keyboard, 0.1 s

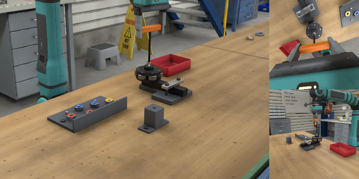R 55 284 1182, 0 100 0, -79 0 -62, 83. Camera 483, 1 38 93, 100 -1 0

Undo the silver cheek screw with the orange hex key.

> r4 e1 x10
